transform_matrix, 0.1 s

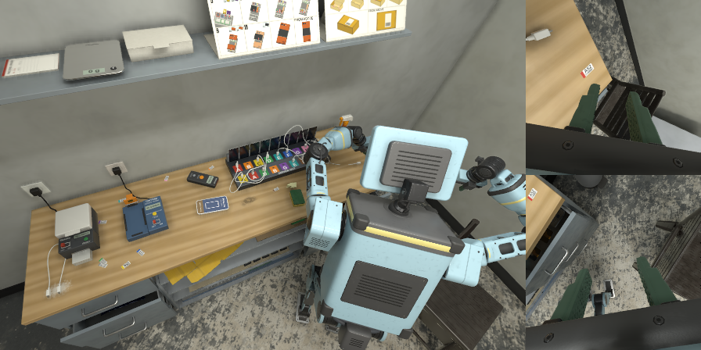R 427 -335 1107, 26 1 -96, -1 -100 -1, 56. L 676 -5 969, 14 -71 -69, -11 -70 70, 33. Base. Camera -492 410 2036, 61 10 -78, 25 -97 6
right matrix: 0.964 -0.010 0.265 0.427 -0.012 -1.000 0.008 -0.335 0.264 -0.011 -0.964 1.107; gripper: 0.056
left matrix: 0.984 -0.113 0.140 0.676 0.020 -0.705 -0.709 -0.005 0.179 0.700 -0.691 0.969; gripper: 0.033
base: 0.000 0.000 0.000

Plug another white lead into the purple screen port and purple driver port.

right matrix: 0.964 -0.010 0.264 0.428 -0.012 -1.000 0.008 -0.334 0.264 -0.011 -0.964 1.107
left matrix: 0.987 0.042 0.155 0.680 0.140 -0.692 -0.708 -0.002 0.078 0.720 -0.689 0.964; gripper: 0.036
